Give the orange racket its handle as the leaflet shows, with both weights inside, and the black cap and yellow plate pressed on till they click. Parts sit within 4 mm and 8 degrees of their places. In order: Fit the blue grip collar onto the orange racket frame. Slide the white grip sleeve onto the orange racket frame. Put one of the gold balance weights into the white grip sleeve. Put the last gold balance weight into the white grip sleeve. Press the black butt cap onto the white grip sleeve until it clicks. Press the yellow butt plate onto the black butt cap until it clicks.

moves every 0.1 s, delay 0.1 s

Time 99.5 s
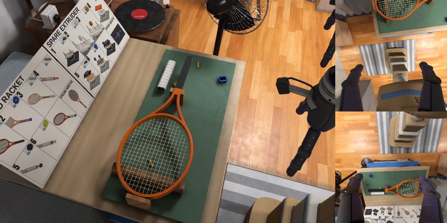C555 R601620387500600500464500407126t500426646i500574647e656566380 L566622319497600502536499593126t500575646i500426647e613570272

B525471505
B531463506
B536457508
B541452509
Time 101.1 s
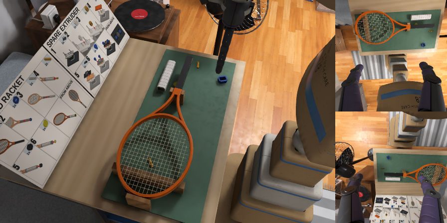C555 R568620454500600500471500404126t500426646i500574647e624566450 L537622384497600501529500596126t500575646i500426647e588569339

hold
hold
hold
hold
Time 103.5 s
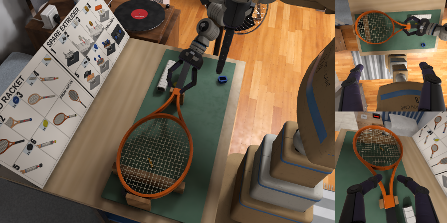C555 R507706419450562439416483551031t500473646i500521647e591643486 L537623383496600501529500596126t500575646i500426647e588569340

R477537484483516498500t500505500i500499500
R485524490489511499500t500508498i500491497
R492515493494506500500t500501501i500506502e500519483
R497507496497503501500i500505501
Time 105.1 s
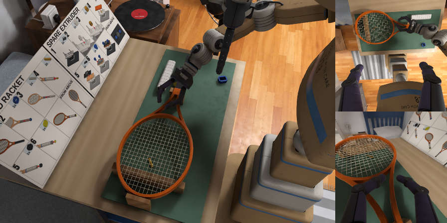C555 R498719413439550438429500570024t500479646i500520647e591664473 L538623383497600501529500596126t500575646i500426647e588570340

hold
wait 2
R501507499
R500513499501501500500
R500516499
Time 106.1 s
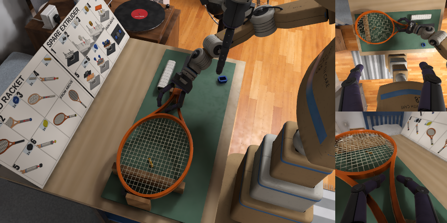C555 R498726413439550439429500570024t500479646i500520647e591667469 L537623383497600501529500596126t500575646i500426647e588570340

Rt500505500i500495500
hold
Rt500505500i500495500
Rt500505500i500495500
Rt500505500i500495500
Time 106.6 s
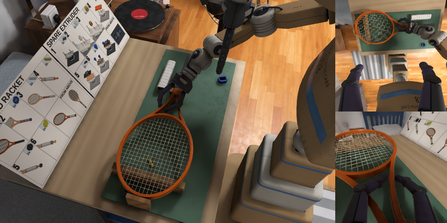C555 R498726413439550439429500571015t500484646i500516647e591667469 L538623383497600501529500596126t500575646i500426647e588570340

Rt500505500i500495500
Rt500501500i500499500
Rt500511495i500483492
Rt500522488i500468481
Rt500529482i500458471
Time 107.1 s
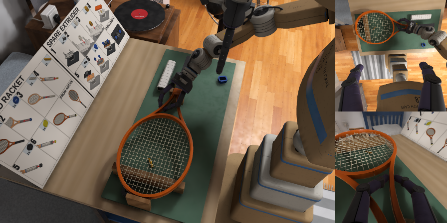C555 R498726413439550439429500571006t500489646i500512646e591667469 L537623383497600501529500596126t500575646i500426647e588570340

Ri500460472
Ri500460472
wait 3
R501493500499500501500
R501486500498500502500
R501482500498500502500
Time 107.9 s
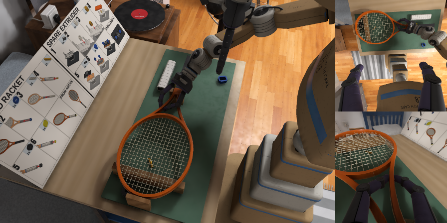C555 R498725413439550439429500571005t500490645i500512646e591667469 L537623383497600501529500596126t500575646i500426647e588570340

R502481499497500502500
R501480500497500503500
R501480500496499504500
R501479499496500504500
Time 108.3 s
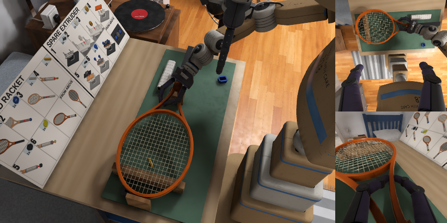C555 R498717413437546437429500571005t500490645i500512646e593666474 L538623383497600501529500596126t500575646i500426647e588570340

R502480499496500504500
R503481501496501504500e504495511
R504482505496502504500
R508485510496505503500
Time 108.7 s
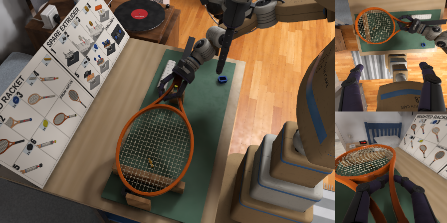C555 R498709414434540436430499571005t500490645i500512646e595665479 L537623383497600501529500596126t500575646i500426647e588570340

R511490516497507502500
R514494523498510502500
R517497527498512501500
R519499529499514500500e524504524
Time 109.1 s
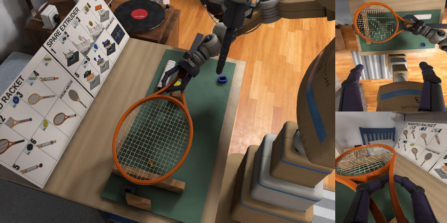C555 R501704421427535442437499578005t500490645i500512646e601666488 L538623383497600501529500596126t500575646i500426647e588569340

R518499528499514500500e523502521
R516500524499512501500e519502515
R512500519499509501500
R507501510499505500500
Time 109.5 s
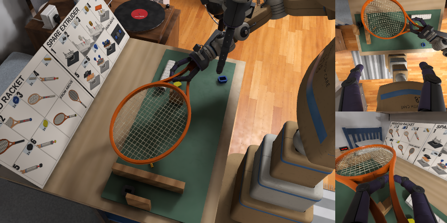C555 R508703433417535456453500588005t500490645i500511646e611668496 L538622383497600501529500596126t500575646i500426647e588569340

hold
hold
hold
R501500499499500501500
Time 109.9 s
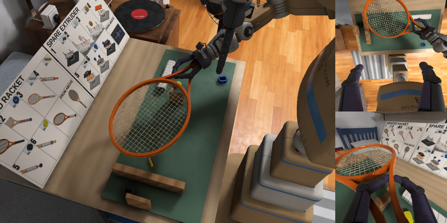C555 R510703436415535460457500590005t500490645i500512646e613668498 L537623383497600501529500596126t500575646i500426647e588569340

hold
hold
hold
hold
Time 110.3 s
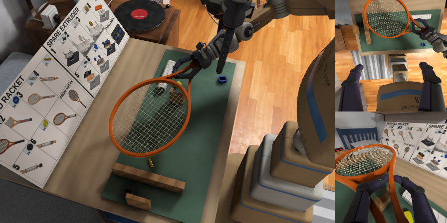C555 R510704436415535460457500590005t500490645i500511646e614669498 L538622383497600501529500596126t500575646i500426647e588569340

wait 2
B500500499
B499501493
B497502481
B495504467
B493507454
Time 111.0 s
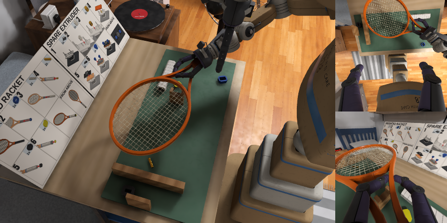C555 R511704439414535462460500591005t500490645i500511646e617669498 L538623385497600501531500595126t500575646i500426647e588569340

B492508442
B491509434
B490510427
B489511421
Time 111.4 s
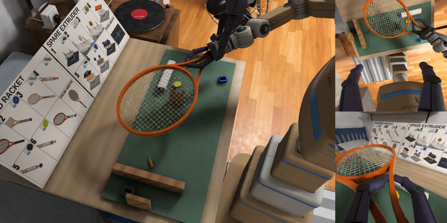C555 R525703454409535476474500597005t500490645i500511646e638669496 L542622397497600502546500589126t500575646i500426647e584569345

B489511422
B488511423
B489511427
R500500498 B490509434
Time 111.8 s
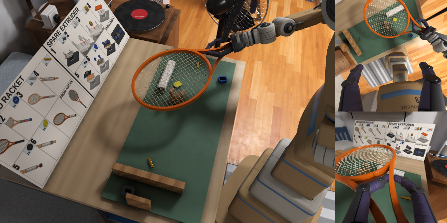C555 R547703471406535497496500600005t500490645i500511646e667669487 L552623412497600502564500577126t500575646i500426647e581569351

B492508445
B494506458
B496504470
B498502485
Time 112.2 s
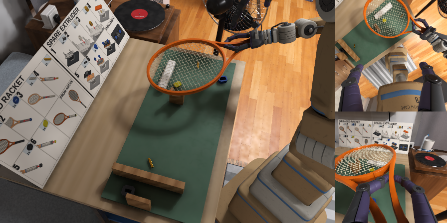C555 R566704480407535512513500599005t500490645i500512646e686669476 L561623421498600503576500565126t500575646i500426647e579569357

hold
hold
L492510489t500498500i500503500 B500500500
L482521480t500488500i500512500
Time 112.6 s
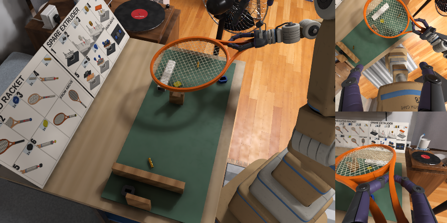C555 R569704482407535515516500599005t500490645i500512646e689669474 L562623422498600503578500563126t500575646i500426647e579569358

L471531470t500488500i500512500e464496481
L465537465t500490500i500511500e451502480
L462540462t500493500i500511500e443509479
L461541460t500494500i500511500e441516477
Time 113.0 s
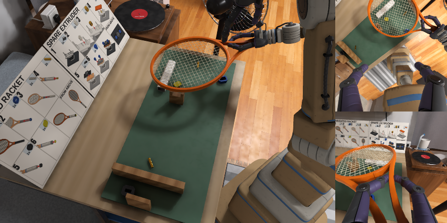C555 R569703481407535515516500599005t500490645i500511646e689668474 L549636410498600503578499563105t500561646i500440647e557569346

L461541460t500494500i500511500e449519475
L461541461t500494500i500511500e455521474
L462540461499498501500t500493500i500511500e460523474
L463539462500496501500t500493500i500511500e467523475
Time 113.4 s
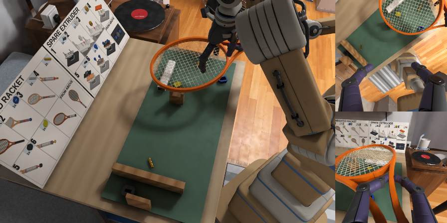C555 R568704481407535515516500599005t500490645i500511646e689669474 L535651396498600503578499563086t500554646i500452647e541576337

L462540463500491500500t500492500i500510500e473523474
L463540463500485500500t500492500i500505500
L462540463500478500500t500492500i500504500
L463538464500472500500t500492500e477531477
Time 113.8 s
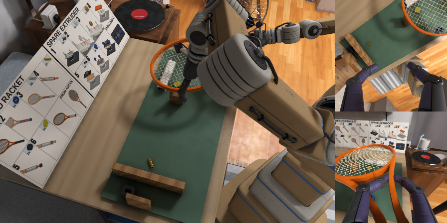C555 R568704481407535515516500599005t500490645i500511646e689669474 L519667381498600503569499572065t500545646i500463647e527587325

L463538464500465499500t500499499i500505499e480533478
L463540463500459499500t500488498i500520496
L463540463499456500500t500496499i500506499
L463538464499455500500t500485498i500515497e489531483
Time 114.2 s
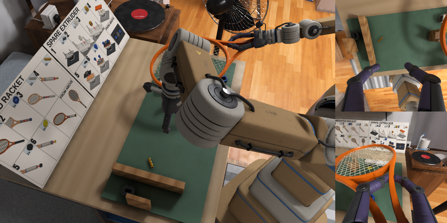C555 R568704481407535515516500599005t500490645i500511646e689669474 L503683366500600503528498596051t500538646i500470646e519601313

L463537465500455500500t500502501i500489502e491531485
L462538464500454500500e492532488
L461539464500453501500e494529492
L463538465499455501500e495527497
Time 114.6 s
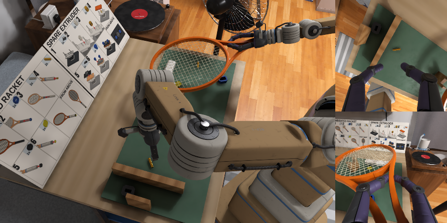C555 R568703481407535515516500599005t500490645i500511646e689669474 L487700350500600501464499593045t500532646i500471646e515615306

L466540467499455500500e494529505
L468542470500455501500e495529511
L476541478500461501500e495527512
L486535488500469501500e497520514
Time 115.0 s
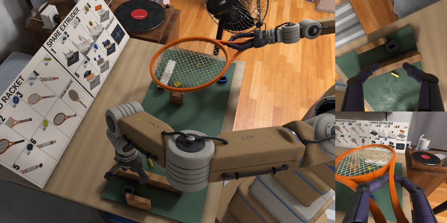C555 R568703481407535515516500599005t500490645i500511646e689669474 L472717336501600500415501553053t500535646i500465647e513627307

L493525495500479501500e498515512
L497515499500488502500e499508507
hold
L501502501
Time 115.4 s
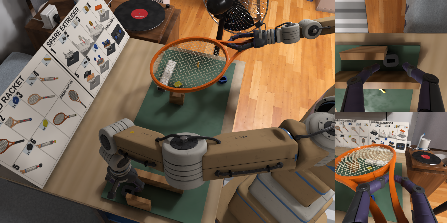C555 R568704481407535515516500599005t500490645i500511646e689669474 L468728332501600499403501523053t500535646i500465647e512634310

hold
hold
hold
hold
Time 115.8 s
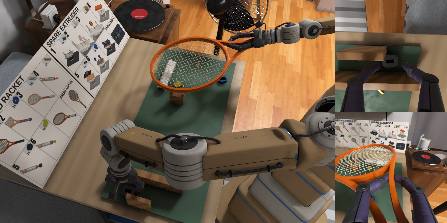C555 R568704481407535515516500599005t500490645i500511646e689668474 L468728332500600499402500522053t500535646i500465647e512634310

hold
L503500500
hold
hold
hold
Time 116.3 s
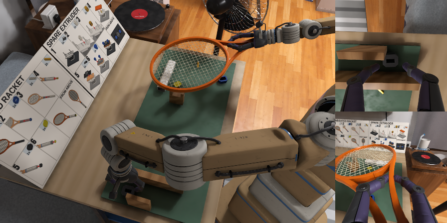C555 R568703481407535515516500599005t500490645i500511646e689668474 L468728332500600500402500522053t500535646i500465647e512634310

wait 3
L502506498501499500500
L502512496
L502515496
L502514498500500500500
L501513500
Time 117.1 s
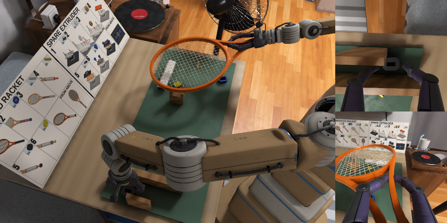C555 R568703481407535515516500599005t500490645i500511646e689668474 L468732331500600500402500521053t500535646i500465647e512636310

L501512500t500495500i500505500
L501508500
Lt500495500i500505500
L502500500t500495500i500505500
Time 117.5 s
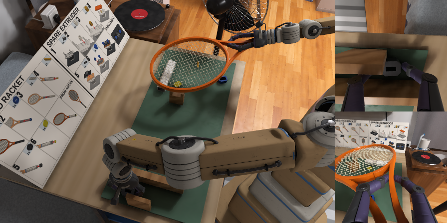C555 R568703481407535515516500599005t500490645i500511646e689668474 L468737331500600500402500521045t500531646i500469647e512639312

Lt500495500i500506500
Lt500495500
Lt500496499i500507498
Lt500491497i500515495
